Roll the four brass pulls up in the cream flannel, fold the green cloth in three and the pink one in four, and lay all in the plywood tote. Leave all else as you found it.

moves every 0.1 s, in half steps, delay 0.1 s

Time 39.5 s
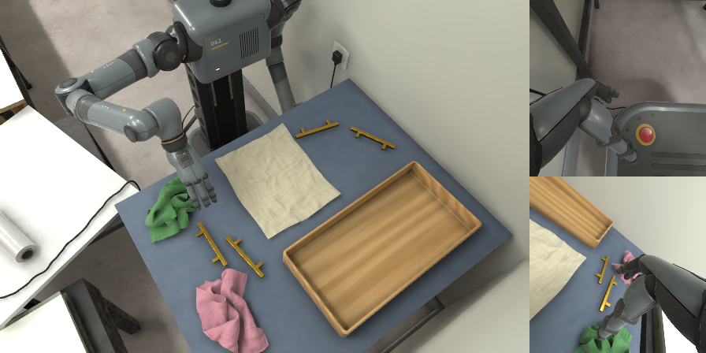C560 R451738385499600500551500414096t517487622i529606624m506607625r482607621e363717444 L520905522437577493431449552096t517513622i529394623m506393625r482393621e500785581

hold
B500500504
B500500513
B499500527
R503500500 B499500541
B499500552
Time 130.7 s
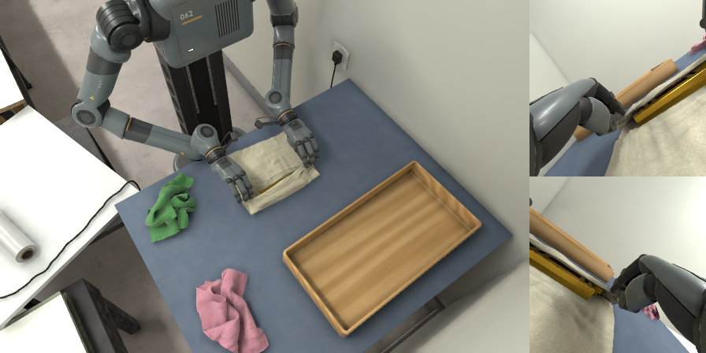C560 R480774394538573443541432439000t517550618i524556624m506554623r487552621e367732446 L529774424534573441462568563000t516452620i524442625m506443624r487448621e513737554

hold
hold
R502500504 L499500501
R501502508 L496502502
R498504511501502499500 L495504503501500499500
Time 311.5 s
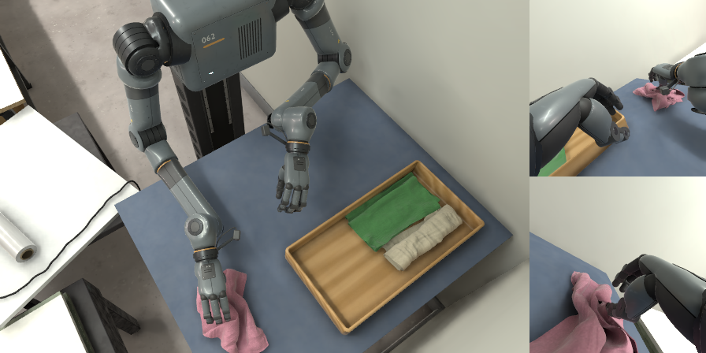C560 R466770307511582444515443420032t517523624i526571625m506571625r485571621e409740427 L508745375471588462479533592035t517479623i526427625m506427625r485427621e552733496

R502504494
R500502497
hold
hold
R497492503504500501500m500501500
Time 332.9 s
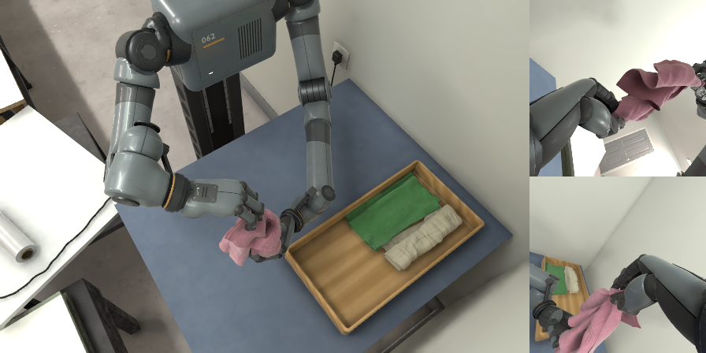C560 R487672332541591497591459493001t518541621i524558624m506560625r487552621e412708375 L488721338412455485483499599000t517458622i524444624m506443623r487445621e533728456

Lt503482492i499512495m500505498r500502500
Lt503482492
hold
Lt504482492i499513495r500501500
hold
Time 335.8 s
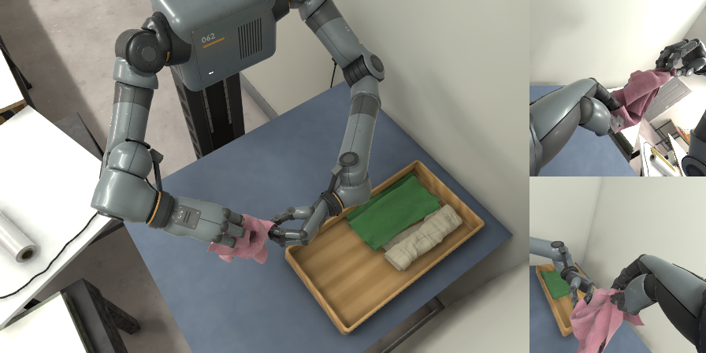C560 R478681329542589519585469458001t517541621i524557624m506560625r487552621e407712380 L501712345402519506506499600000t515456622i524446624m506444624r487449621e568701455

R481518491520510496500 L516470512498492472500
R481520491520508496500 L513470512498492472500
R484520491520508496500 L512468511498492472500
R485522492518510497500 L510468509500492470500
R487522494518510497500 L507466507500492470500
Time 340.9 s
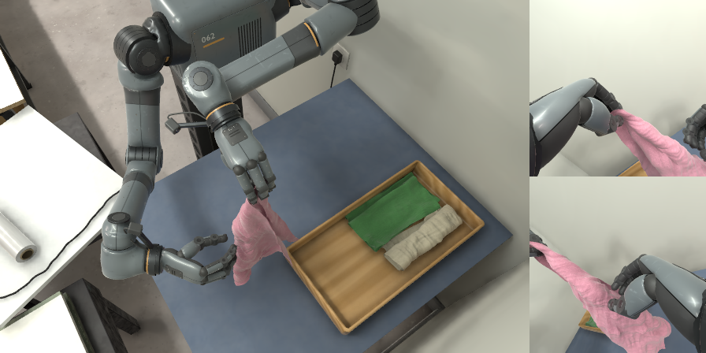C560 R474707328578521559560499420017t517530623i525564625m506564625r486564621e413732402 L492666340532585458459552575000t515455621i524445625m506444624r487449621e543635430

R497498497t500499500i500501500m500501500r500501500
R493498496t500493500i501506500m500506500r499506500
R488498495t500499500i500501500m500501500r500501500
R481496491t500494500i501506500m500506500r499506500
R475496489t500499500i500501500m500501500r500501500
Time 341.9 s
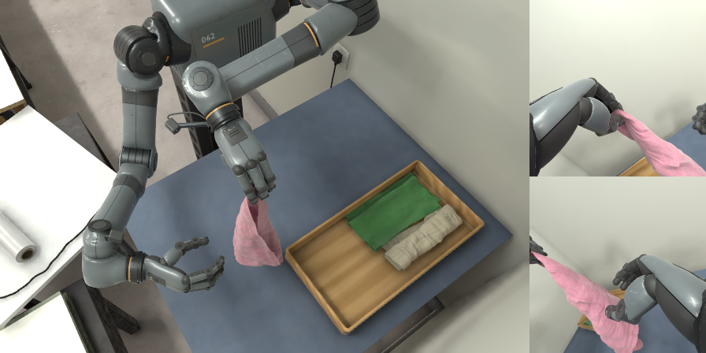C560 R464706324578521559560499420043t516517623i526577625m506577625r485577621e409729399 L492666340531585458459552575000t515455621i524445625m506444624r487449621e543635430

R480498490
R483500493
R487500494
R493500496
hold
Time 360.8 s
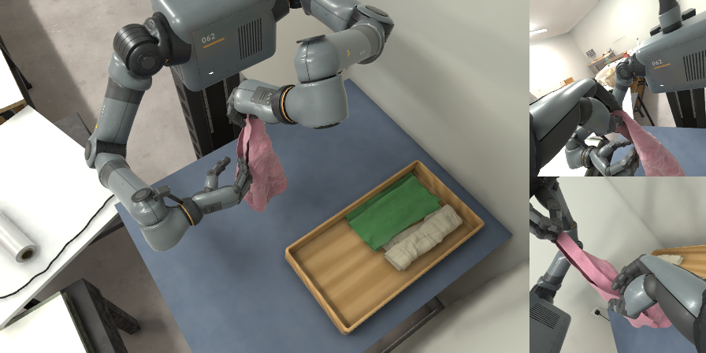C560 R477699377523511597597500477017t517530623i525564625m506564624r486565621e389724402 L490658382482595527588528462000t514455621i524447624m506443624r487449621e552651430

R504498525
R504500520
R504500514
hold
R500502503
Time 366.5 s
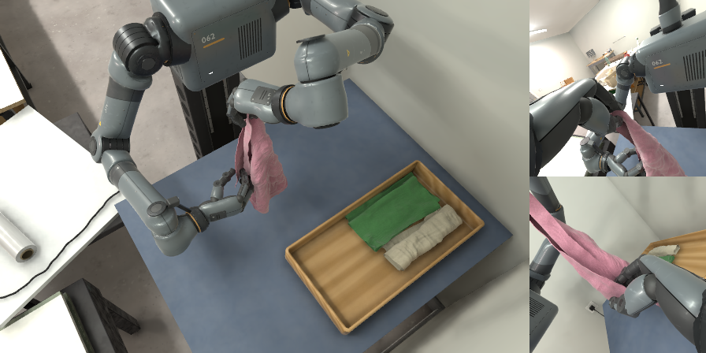C560 R477719380523510597597500477011t517534623i525561624m506561624r486559621e389728409 L490658382482595527588528462000t514455621i524447624m506443624r487449621e552651430

R503500500t500502500i500499500m500499500r500498500
Rt501511497i499494498m500497499r500497500
R500500500t500501500i500498500m500498500r500501500
Rt501505499i500497499m500498499r500497500
Rt500494502i500503501m500500501r500499500
Rt500501500i500499500m500499500r500498500
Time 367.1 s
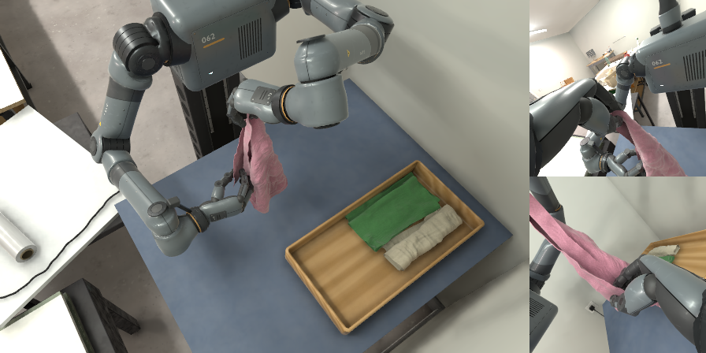C560 R478719380523510597597500477003t517538622i524558624m506559624r487557621e390728409 L490658382482595527588528462000t514455621i524447624m506443624r487449621e552651430

Rt499496501i500502501m500500501
Rt500502500i500499500m500499500r500499500
Rt501510497i500495498m500497498r500498500
R501500501t500502500i500497500m500496499r500497500
Rt500502501i500497501m500495500r500495500
Rm500497501r500495500
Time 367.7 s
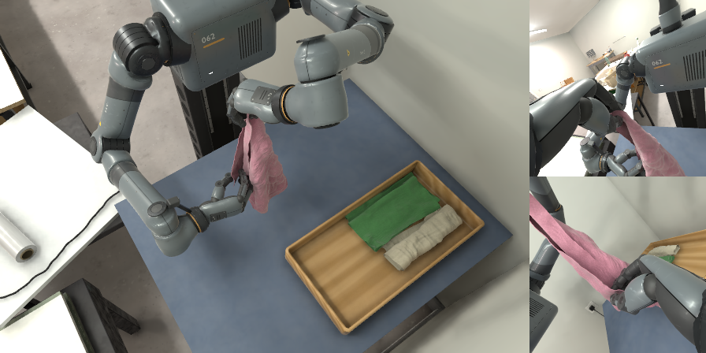C560 R478719380523510597597500477000t517540622i524556624m506556624r487554621e390728409 L490658382482595527588528462000t514455621i524447624m506443624r487449621e552651430

Rt500502501i500495500m500496501r500495500
Rt500504500i499494499m500495500
Rt500506500i499493499m500495500
Rt500507499m500497499
Rt501515495i499491497m500495497
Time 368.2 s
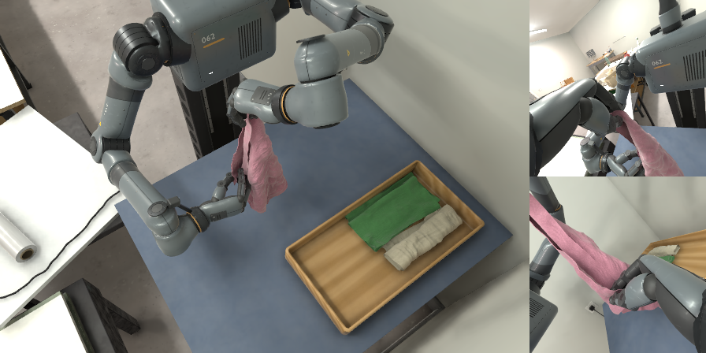C560 R478719380523510597597500477000t517539625i524553626m506552626r487548621e390728409 L490658382482595527588528462000t514455621i524447624m506443624r487449621e552651430

Rt503525490i499484494m500491496
Rt504531486i498481492m500489495
hold
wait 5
R498500493499502501500 L501500496500494500500
R495498488499504501500 L502502491499486499500
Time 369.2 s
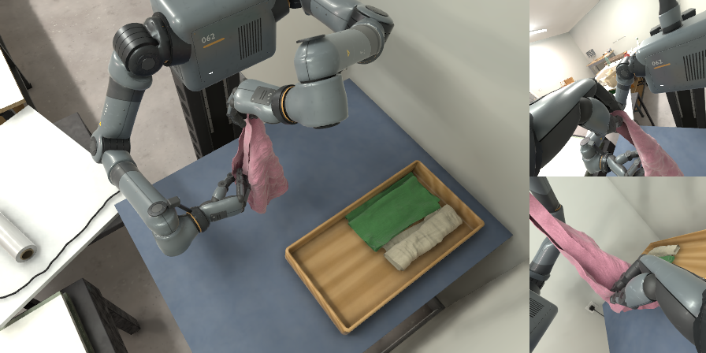C560 R478719379523510597597500477000t516541625i524552625m506551626r487548621e390727409 L490658381482595527589528464000t514455621i524447624m506443624r487449621e553651430

R493498481496506502500 L502504486499478499500
R492498476496508502500 L503504481499472499500
R491498474496510502500 L504506480500470497500e525494520
R491498474494510500500 L502506480500468497500
R490498475494510500500 L500504482497468497500
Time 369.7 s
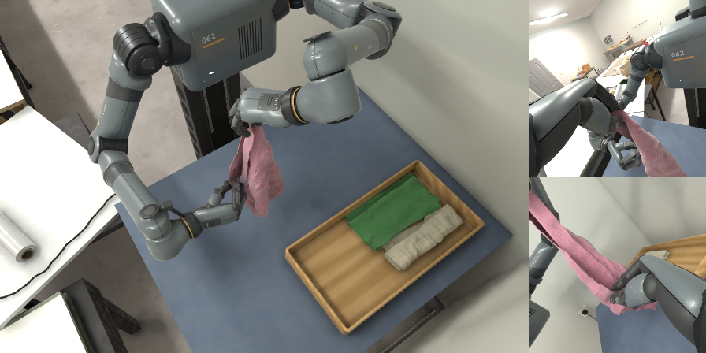C560 R476719373530514594595500470000t516541625i524552625m506551626r487548621e389727408 L491659376478595522596525485000t514455621i524447624m506443624r487449621e557650433

R490498475496508502500 L502506483497470497500
R489498474496508502500 L503504481499470499500
R489498474496510502500 L503504481499468499500
R490498475495510503500 L502506483497468497500
R490498475495510503500 L502506483497470497500
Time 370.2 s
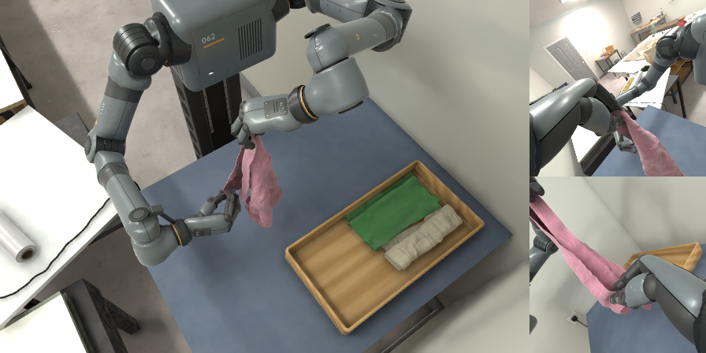C560 R473718365538519590592500461000t516541624i524551625m506551626r487548621e387725407 L491661370475596512596523517000t514455621i524447624m506443624r487449621e565650439

R490496475496508502500 L502506483499470499500e520486523
R489498477496508502500 L500506484499468499500e520484523
R487498475494510500500 L500504484497468497500e517486520
R489498474494510500500 L502506486497470497500e515486522
R490496475492512503500 L502506486497470500500
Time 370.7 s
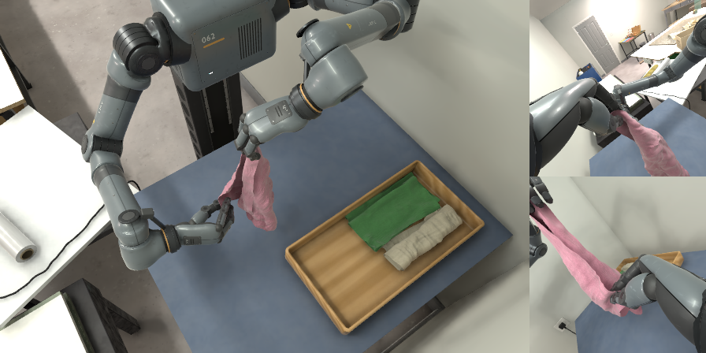C560 R470718358546524585588499453000t516541625i524551625m506551626r487548621e386724406 L491662365475597503587521544000t514455621i524447624m506443624r487449621e569646445

R489496477490512505500 L503506484499468501500
R489496477490512505500 L503506484499468504500
R489496474490514505500 L500506484497470503500
R487496475490514505500 L500506484497470503500
R487496475490514505500 L500506484497468503500
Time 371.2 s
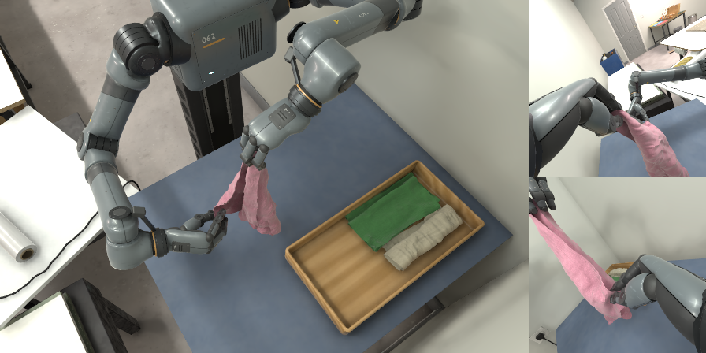C560 R467717350555534576582498442000t516541624i524551625m506550626r487548621e383722406 L492664360473596494570524567000t515455621i524447624m506444624r487449621e572642450

R487496475490514505500m500490495 L502506486497468503500e503470518
R489494477490512505500 L501506487497470503500e498468517
R489496477489512506500 L501508487497470503500
R487496475490514505500 L501508487499468504500
R487494475490514505500 L502508489499468504500
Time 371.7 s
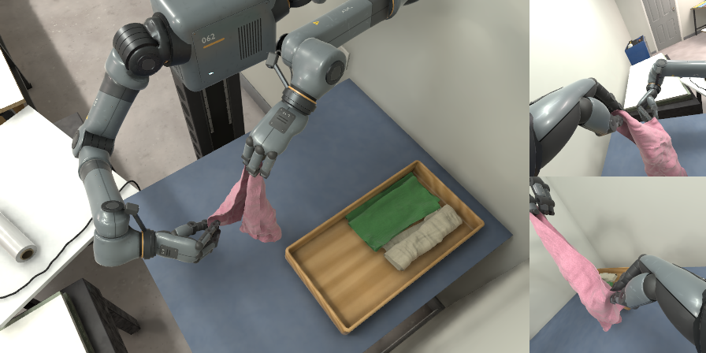C560 R464716343562544565574496433000t516541625i524551625m506550625r487548621e381720406 L492666356473595484546527585000t515455621i524446624m506444624r487449621e572635455

R487494478490514505500 L501508490499470501500
R489494479489514503500 L502508491499470501500
R489494479489512503500 L501510493497468503500
R488492481489512506500 L502510494497468503500e497494497
R488492481489514509500 L504510496497470503500e497498495
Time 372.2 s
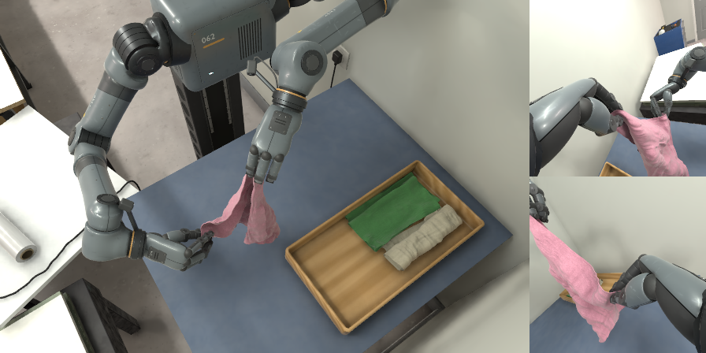C560 R461715337566552554566492426000t516541625i524551625m506550625r487548621e379720407 L493669353477594476521529593000t515455621i524446624m506444624r487449621e571632455

R486490482488514511500 L504512496496468504500e497504492
R488486484485512511500 L505512497496468504500
R488484484486512509500 L507512498497470503500
R488482484486512509500 L507516498497470503500
R488480484485512511500 L507516501497468503500
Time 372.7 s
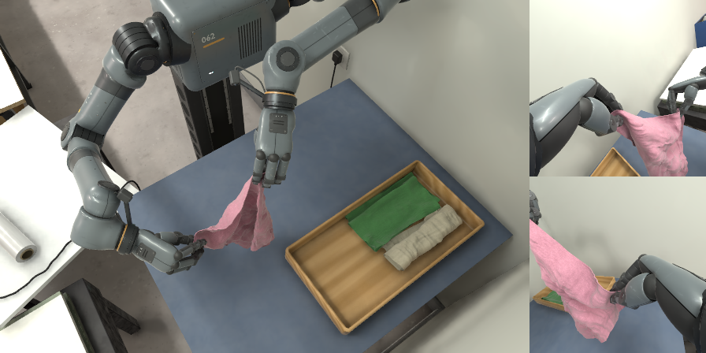C560 R457712331567564538558488419000t516541625i524551625m506550625r487548621e375717408 L495672352482593467492532594000t515455621i524446624m506444624r487449621e570633453

R488478484486512509500 L510514501496468502500
R486476485486514509500 L509516502495470503500
R488476487488512511500 L509516502496470504500e485498484
R489478488488512511500 L509516502497472503500
R491480489488510508500 L509514502497476500500
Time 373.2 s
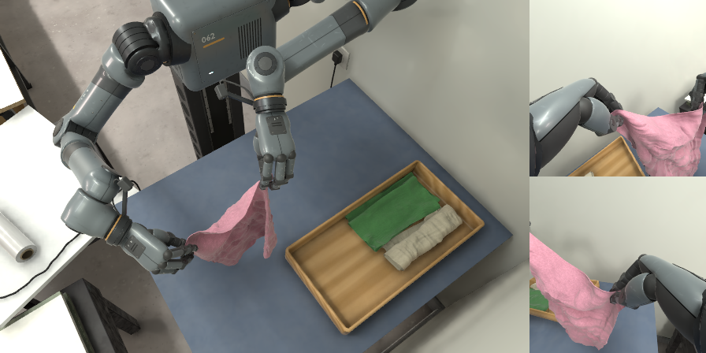C560 R454705326563575520549482415000t516541625i524551625m506550625r487548621e371712408 L498677352491591459461535586000t515455621i524446624m506444624r487449621e566634447

R491484492492508506500 L507512504499480501500
R494488495493506505500 L506508502499486501500
R499494499 L503504503500492500500
hold
hold
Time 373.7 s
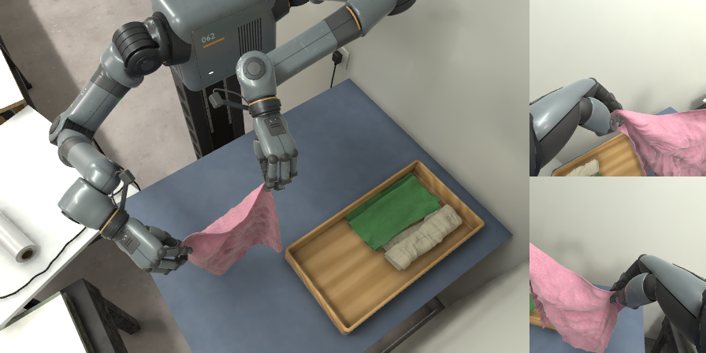C560 R452703325561578513546479414000t516541625i524551625m506550625r487548621e370711408 L499679353495590458452535580000t515455621i524446624m506445624r487449621e564635445

R500500500 L500500500
hold
hold
L500500500e508540488
L497500500e519582479
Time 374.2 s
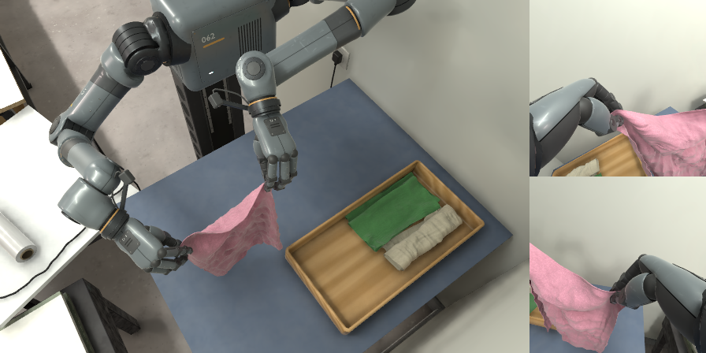C560 R452703324561578513546479414000t516541625i524551625m506550625r487548621e370711408 L499679353495590458452535580000t515455621i524446624m506445624r487449621e564635445

Le513596477
Le506600478
Le499604480
Re500498500 L499498501e489600482
Le481598486
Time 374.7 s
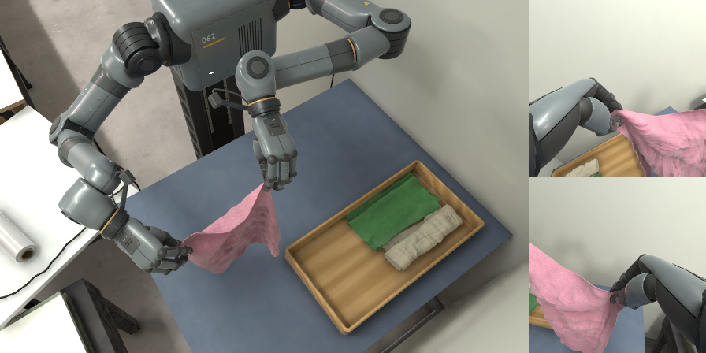C560 R452703324561578513546479414000t516541625i524551625m506550625r487548621e370711408 L499679353495591458452535580000t515455621i524446624m506445624r487449621e566665438

Le471598488
Le461596490
L500498500e453592493
Le446586495
Le440578498
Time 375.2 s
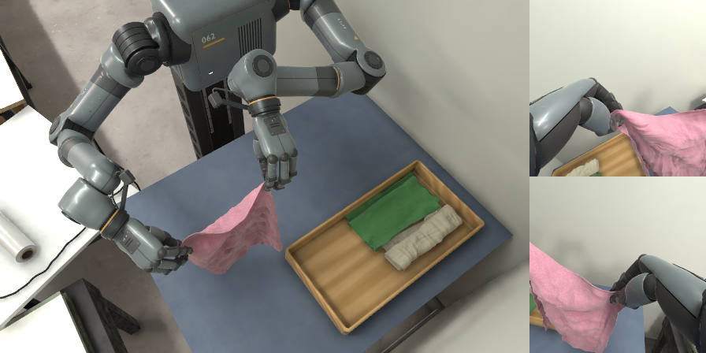C560 R452703324561578513546479414000t516541625i524551625m506550625r487548621e370711408 L499679353495591458452534581000t515455621i524446624m506445624r487449621e554691436

Le459552501
hold
hold
hold
hold
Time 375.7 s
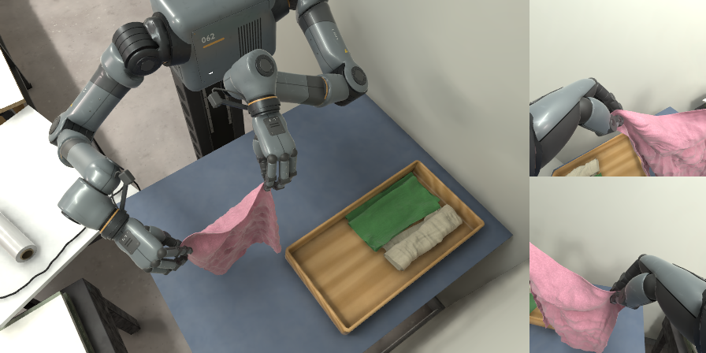C560 R452703324561578513546479414000t516541625i524551625m506550625r487548621e370711408 L499679353495591458452535580000t515455621i524446624m506445624r487449621e549698436

hold
hold
Re497492503 L500500500e499500504
R500500500e498486506 Le500496506
Re501486508 L500502500e503492508
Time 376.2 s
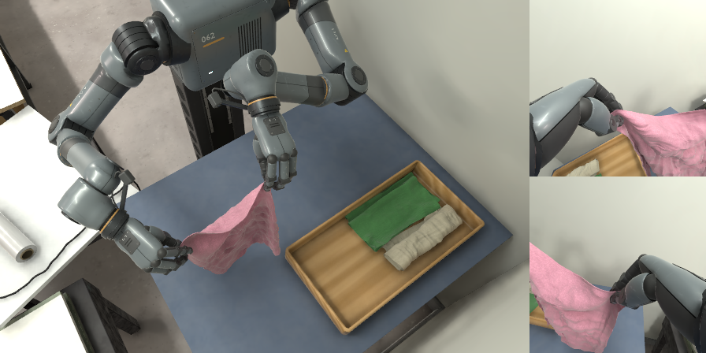C560 R452703324561578513546479414000t516541625i524551625m506550625r487548621e370710409 L499679352495591458452535580000t515455621i524446624m506445624r487449621e549697436

Re502486510 Le505490510
R500502500e502482510 Le505488512
Re503478511 Le506486514
Re502476513 Le505484515
Re502472513 Le507482517
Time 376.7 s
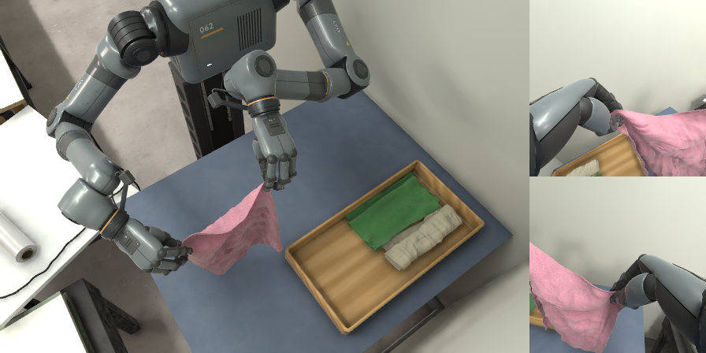C560 R452703324561578513546479414000t516541625i524551625m506550625r487548621e371704412 L499679352495591458452535580000t515455621i524446624m506445624r487449621e550693439

Re504472514 Le507480517
R501500501e505472512 Le505478518
Re505470512 Le505478518
Re505470512 Le505476518
Re505470512 Le505476518
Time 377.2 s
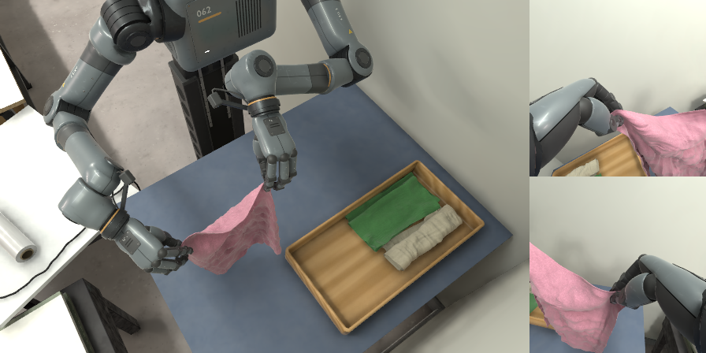C560 R452703324561578513546479414000t516541625i524551625m506550625r487548621e372696415 L499679352495591458452535580000t515455621i524446624m506445624r487449621e551687444

Re505470510 Le504476517
Re505470510 L499500501e504476517
R500498500e506468508 Le504474517
Re506472508 Le504476514
Re505476507 Le503480511
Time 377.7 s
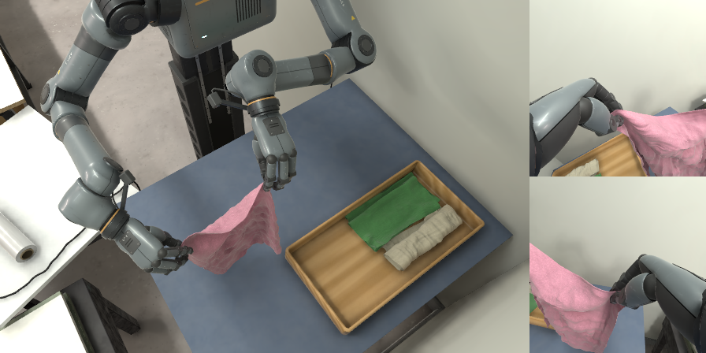C560 R452703324561578513546479414000t516541625i524551625m506550625r487548621e373689418 L499679353495591458452535580000t515455621i524446624m506445624r487449621e552681447

Re504480504 L500498500e502482510
Re503484503 Le502486507
R500498500e503488503 Le502490507
Re501490501
hold
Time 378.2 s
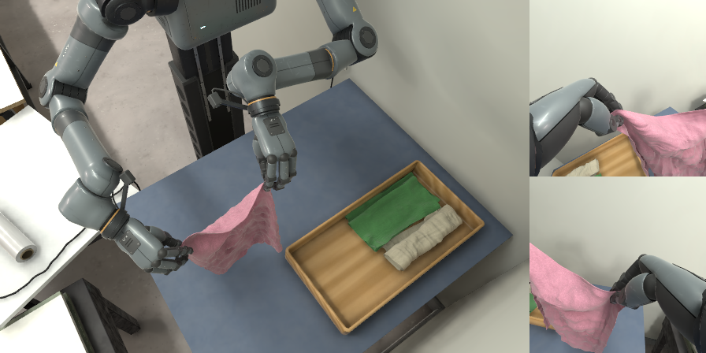C560 R452703324561578513546479414000t516541625i524551625m506550625r487548621e374684419 L499679353495591458452535580000t515455621i524446624m506445624r487449621e552676450

hold
hold
hold
hold
hold
hold
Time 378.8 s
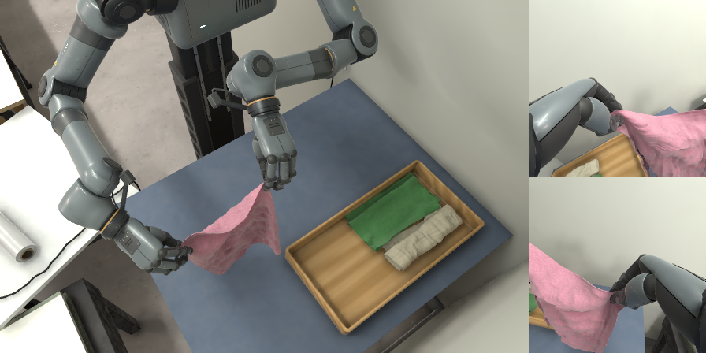C560 R452703324561578513546479414000t516541625i524551625m506550625r487548621e374683419 L499679353495591458452535580000t515455621i524446624m506445624r487449621e552676450

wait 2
Le475528513
L500498500e448554523
Le434558527
L499498501e428552527
Le425546527
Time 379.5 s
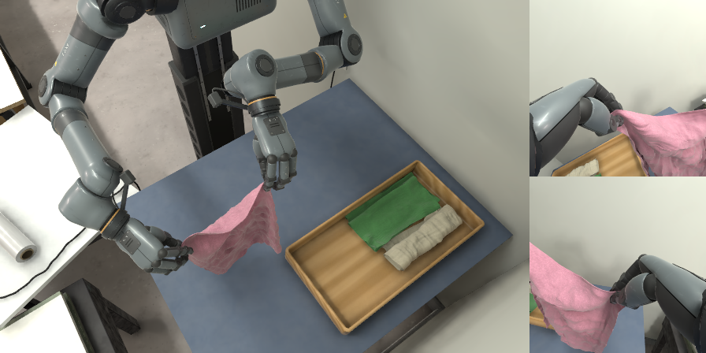C560 R452703324561578513546479414000t516541625i524551625m506550625r487548621e374683419 L499679353495591458452534581000t515455621i524446624m506445624r487449621e539687455

L500498500497500500500e422540527
Le443526519
hold
L503500500
hold
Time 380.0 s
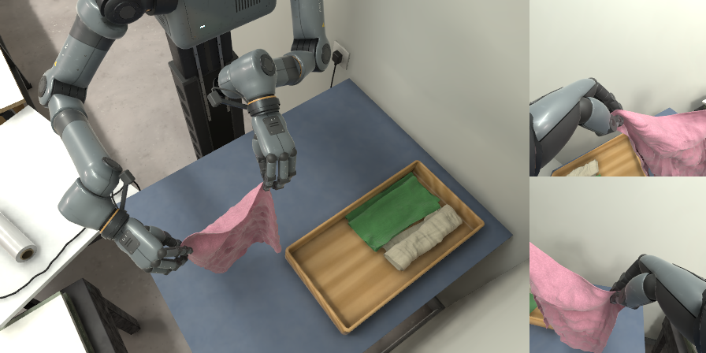C560 R452703324561578513546479414000t516541625i524551625m506550625r487548621e374683419 L499679353495590458452535580000t515455621i524446624m506445624r487449621e527693459

hold
hold
hold
R506498508499500501500 L506504508501500499500
R514498515497502503500 L514510518503498497500e522500509
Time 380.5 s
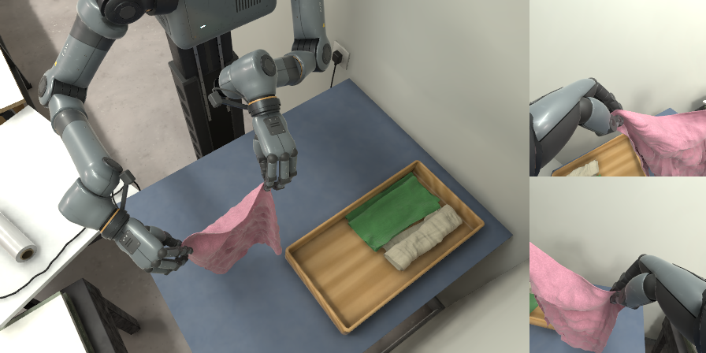C560 R452703325561578513546479414000t516541625i524551625m506550625r487548621e374683419 L499679353495590457452535580000t515455621i524446624m506445624r487449621e528693459

R520496523496504507500 L524516527505498497500e542498513
R524494530495504509500 L533520532507498495500e552496517
R527492532493504507500 L535524536508496494500e555494519
R526494534493504507500 L533522535508496494500e551494521
R525494533493504507500 L532522534507498495500e538498526
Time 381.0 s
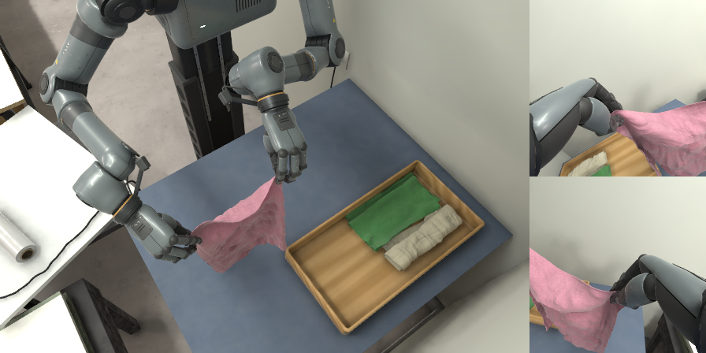C560 R458702331556583507544478413000t516541625i524551625m506549625r487548621e374685424 L507684361500593463451533581000t515455621i524446624m506445624r487449621e541692464

R526494531495502509500 L532522534505498494500e527504532
R526494531495502509500 L533524535507498493500
R526494531493504507500 L533524535508498494500
R526494531492504509500 L533522535508496494500
R526494531494504510500 L533522535507496495500
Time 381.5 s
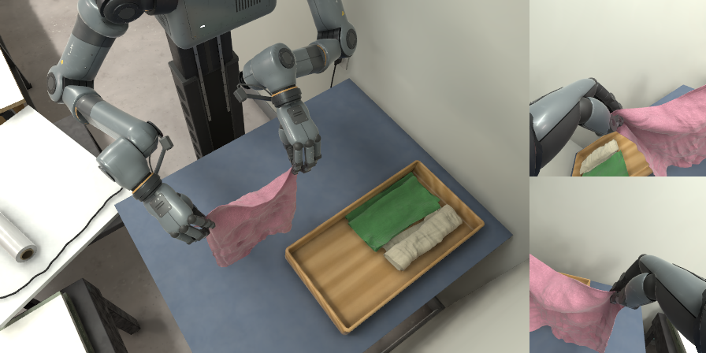C560 R465700340549587500543476413000t516541624i524551625m506549625r487548621e377688429 L516691371506595469452531582000t516455621i524446624m506445624r487449621e547694474

R526496531495504509500 L532524534507498495500
R526494531493502507500 L533522532507498493500
R523494528493502507500 L530520529507496493500
R521496524495502506500 L526518528507496495500e517498529
R517496520496502504500 L521514521505498497500
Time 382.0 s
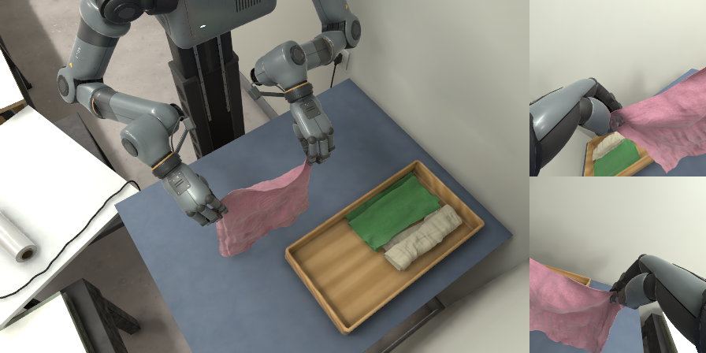C560 R471699348542591493542474413000t516541624i524551625m506549625r487548621e381691432 L525697380513596475451528582000t516455621i524446624m506445624r487449621e551694483

R512498513 L514510515
R506500505499502501500 L507506507501500499500
hold
hold
hold
